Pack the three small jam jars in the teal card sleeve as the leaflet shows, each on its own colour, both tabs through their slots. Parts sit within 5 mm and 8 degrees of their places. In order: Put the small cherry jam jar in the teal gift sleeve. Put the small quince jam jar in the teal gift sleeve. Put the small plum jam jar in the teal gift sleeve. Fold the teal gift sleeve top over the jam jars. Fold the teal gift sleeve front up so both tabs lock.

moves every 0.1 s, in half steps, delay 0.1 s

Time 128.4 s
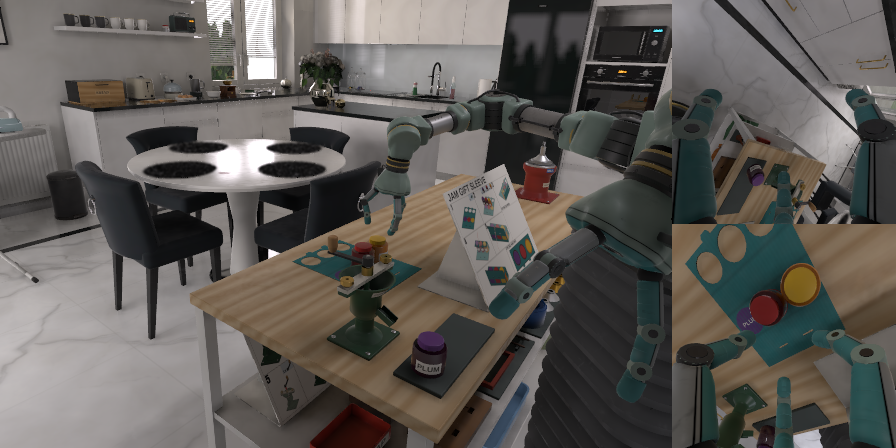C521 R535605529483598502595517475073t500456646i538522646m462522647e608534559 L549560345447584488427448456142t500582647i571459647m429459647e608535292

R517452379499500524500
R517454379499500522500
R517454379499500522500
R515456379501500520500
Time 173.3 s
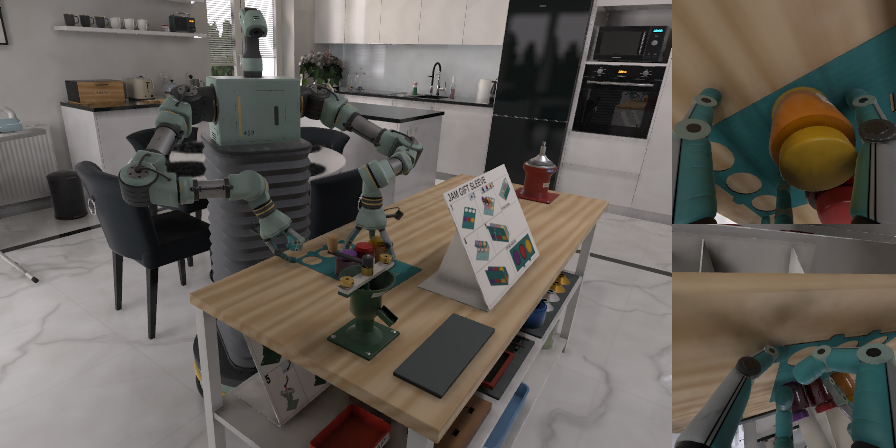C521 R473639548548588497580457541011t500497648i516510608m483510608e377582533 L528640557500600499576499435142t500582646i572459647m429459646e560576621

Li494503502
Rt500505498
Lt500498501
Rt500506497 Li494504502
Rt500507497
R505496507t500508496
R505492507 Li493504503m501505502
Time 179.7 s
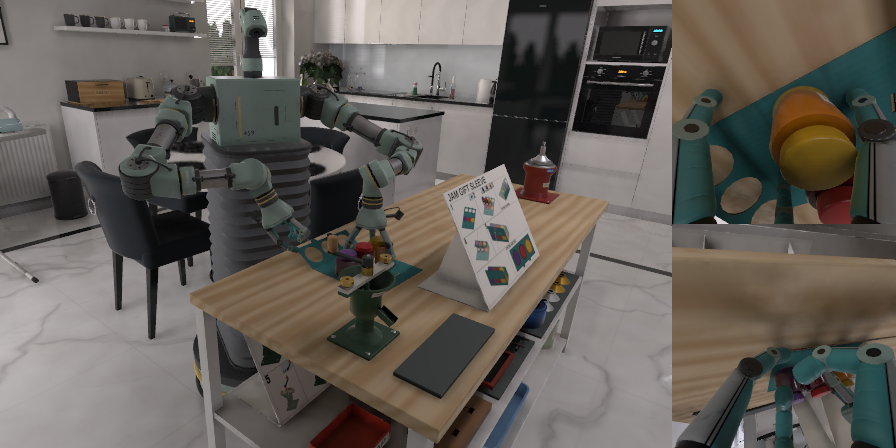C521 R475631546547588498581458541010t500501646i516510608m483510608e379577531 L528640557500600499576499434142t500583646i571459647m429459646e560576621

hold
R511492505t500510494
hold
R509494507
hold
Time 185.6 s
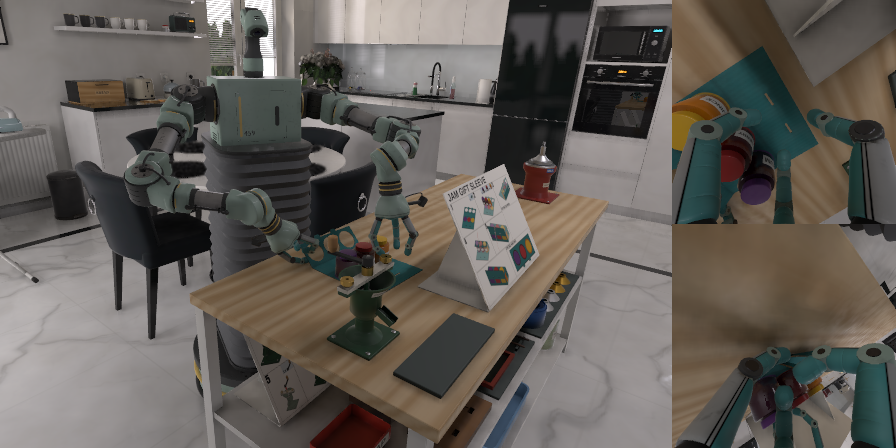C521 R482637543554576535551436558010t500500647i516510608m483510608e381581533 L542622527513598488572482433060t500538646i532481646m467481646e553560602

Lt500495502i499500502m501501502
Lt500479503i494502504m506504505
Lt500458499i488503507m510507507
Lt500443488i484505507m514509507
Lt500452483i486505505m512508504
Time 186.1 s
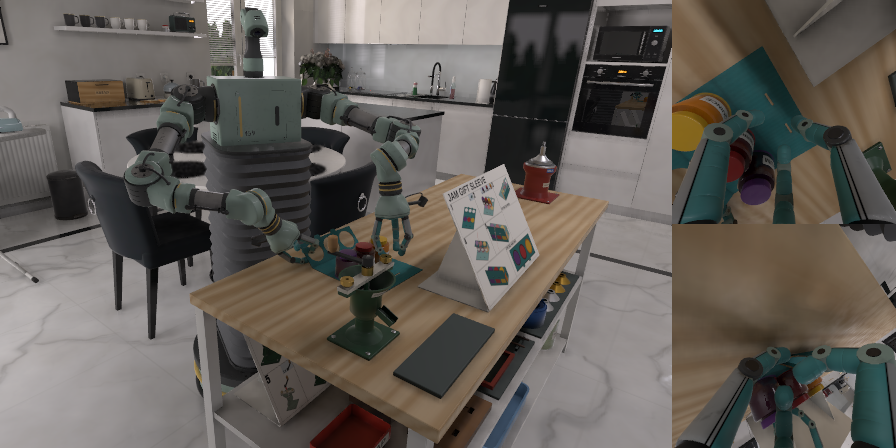C521 R482637543554576535551437558010t500500647i516510608m483510608e381581533 L542622527513598488572482433025t500499647i524483654m474486654e553560602

hold
Lt500488492i495502500m505503500
Li495503498m505502499
Lt500507505i492506490m507504491
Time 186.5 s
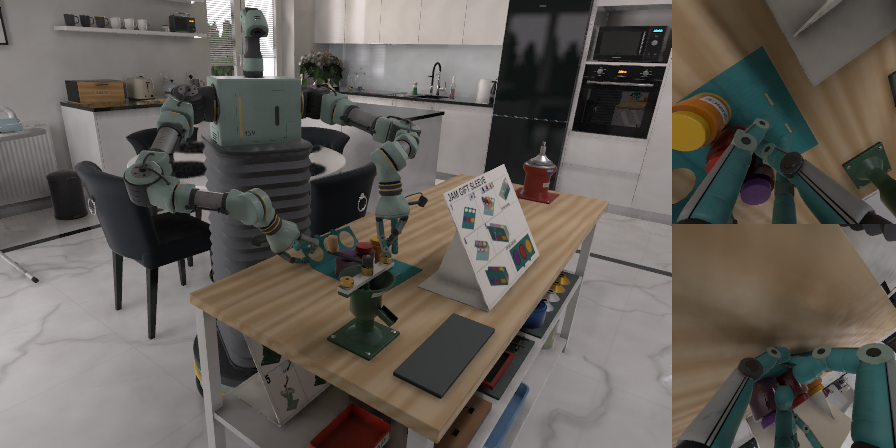C521 R482637543554576535551437558010t500500647i516510608m483510608e381581533 L542622527513598488572482433030t500470633i515487655m483491655e553560602

Lt500519511i497505474m506503474
Lt500527513i502503460m499499459
Lt500523510i509498466m495496466
Lt500520509m496495479
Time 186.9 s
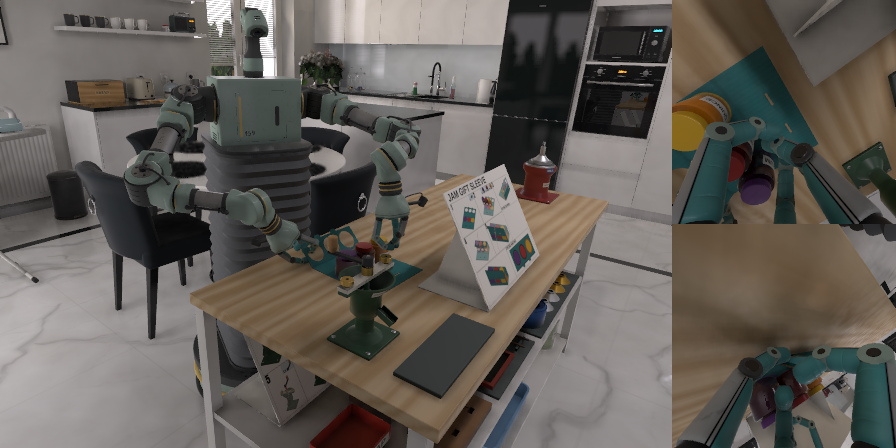C521 R482637543554576535551437558010t500500647i516510608m483510608e381581533 L542622527513598488572482433011t500489642i514494620m486494620e553560602

Li502497488m498496489
Lt500503500i502498495m497498495
hold
L498508502
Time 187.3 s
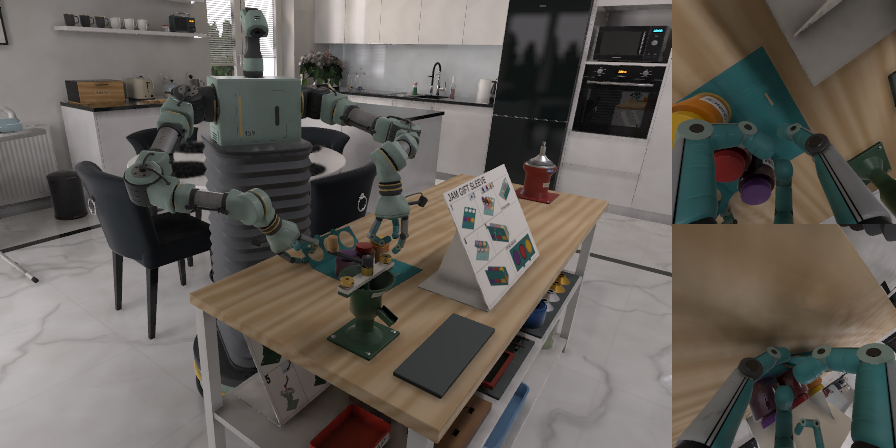C521 R482637543554576535551437558010t500500647i516510608m483510608e381581533 L542622527513598488572482433009t500499646i516491609m484491609e553560602

L498526502
L498550502
L498568502
L498570502
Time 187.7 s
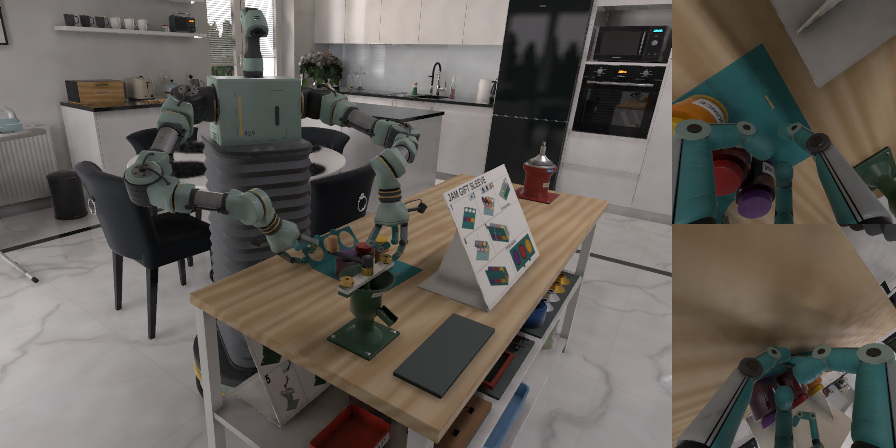C521 R482637543554576535551437558010t500500647i516510608m483510608e381581533 L542628527513598488572483433009t500500646i516490608m484490609e552563602

L500560502
L500546502
L499536504
R503494496500502500500 L498524502
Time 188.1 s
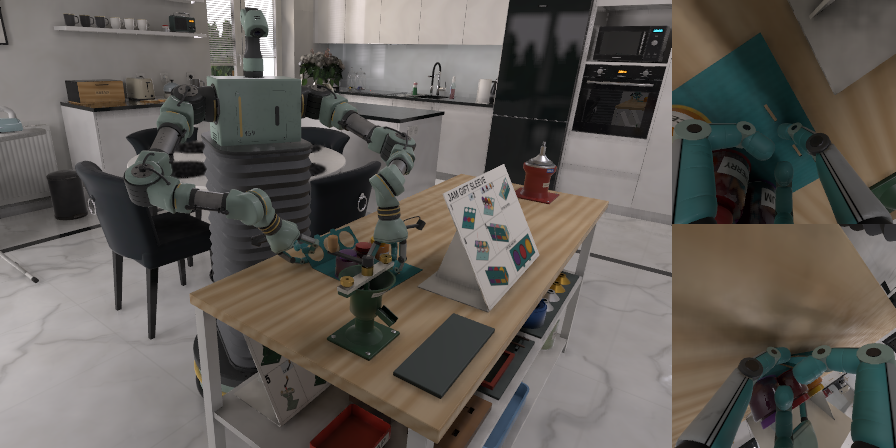C521 R482637543554576535551437558010t500500647i516510608m483510608e381581533 L542639527513598488572482433010t500499646i516490608m484490609e550570602

R513490488 L497518504t500501501
R520480481500506500500
R522470479500512500500
R522462479500516500500 Lt500502502
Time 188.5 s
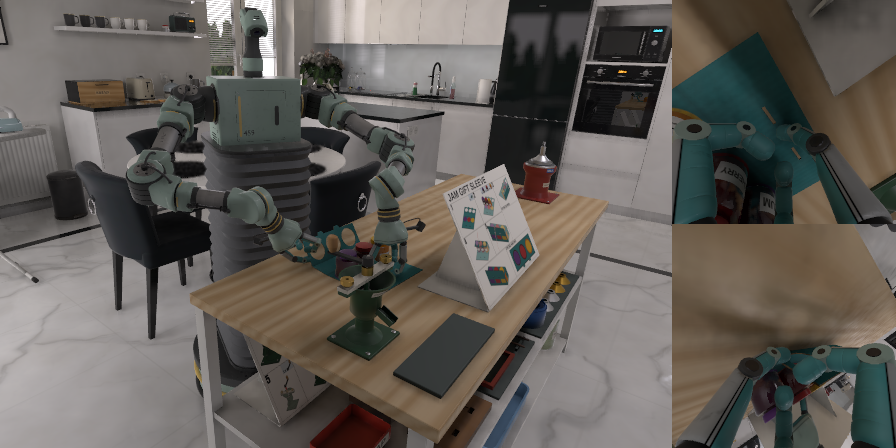C521 R484634540555576534554436556010t500500647i516510608m483510608e383580532 L542639526514598487572481433011t500498645i516490608m484490609e549571602

R524458479500518500500 L495516507t500503503
R529458474500520500500
R534458469502522498500 Lt500504504
R540466465502522498500t500499500 Lt500505504
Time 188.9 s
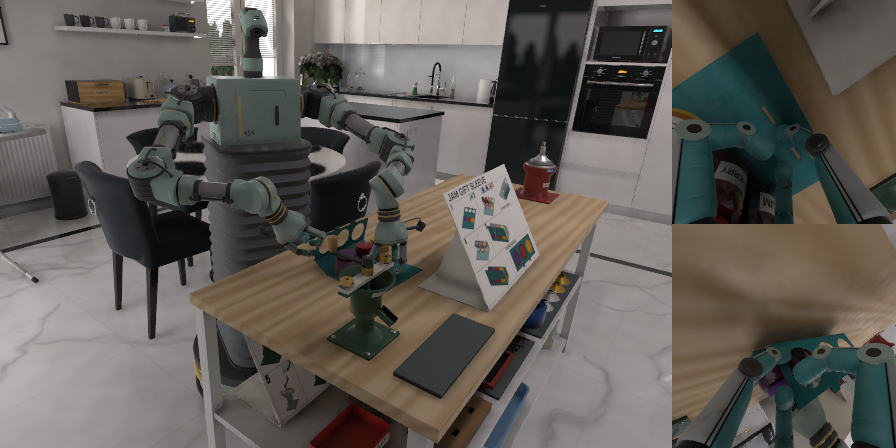C521 R488628537558576528559436550010t500501646i516510608m483510608e384578531 L542639526514598487572481433011t500498645i516490608m484490609e549571602

R543474460502522498500
R547478458500520500500t500497501 Lt500506503
R549478458500514500500
R544474462500508500500 Lt500507504
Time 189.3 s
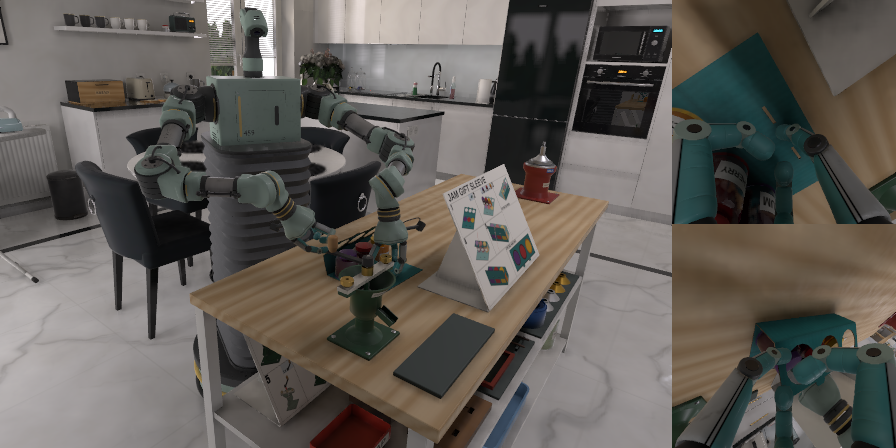C521 R497623528562575521565435540010t500501646i516510608m483510608e392575530 L542639526514598487572481433011t500498645i516490608m484490609e549571602

R537470471500502500500t500498501
R524474481
Rt500498502 Lt500508505
R504494498
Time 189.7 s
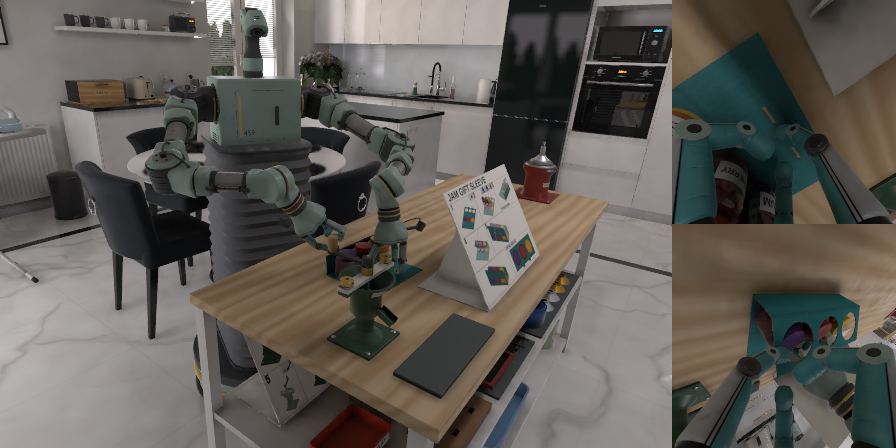C521 R502619524563575520565435540010t500500646i516510608m483510608e397573529 L542639526513598487572481433011t500498646i516490608m484490609e549571602

Rt500499501
Lt500509505
hold
Rt500501500 Lt500509505
Lt500510505
R500500500
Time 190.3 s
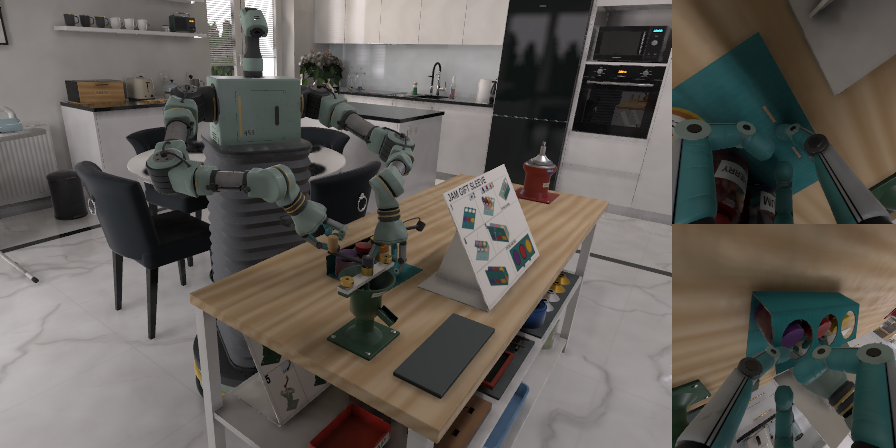C521 R502619524563575520565435540010t500500647i516510608m483510608e397572529 L542639526513598487572482433010t500498646i516490608m484490609e549570602

hold
Rt500499500 Lt500510505
hold
Lt500510505
R500500500 Lt500511506
R502502500498500500500
R504512498492502503500
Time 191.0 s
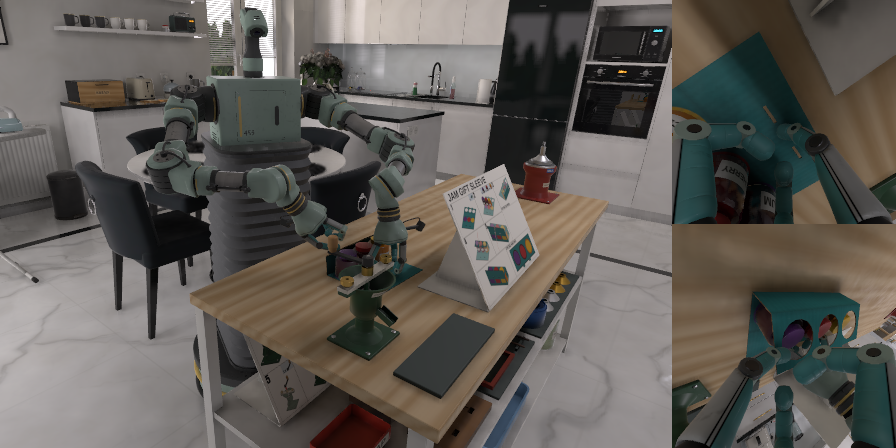C521 R502619524563575520565435540010t500500647i516510608m483510608e397572529 L542639527513598487572482433010t500499646i516490608m484490609e549571602

R508520497487502506500
R511522495485504506500 Lt500511506
R513522492485502506500t500498501 L500514504500498502500
R513520490487502506500t500497501 L507494505499492504500
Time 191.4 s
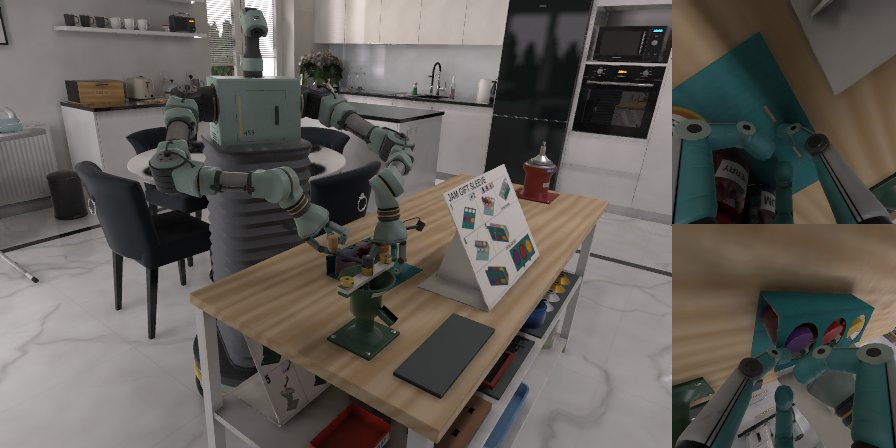C521 R504622522561579512568441544011t500501646i516510608m483510608e400572530 L542639527513598487572482433010t500499647i516490608m484490609e550570602

R509518491489500505500 L515472506497484506500t500512506
R505510493493500505500 L525446507493474509500
L526430511491466511500t500498499
Rt500495503 L522442517489462511500t500492496
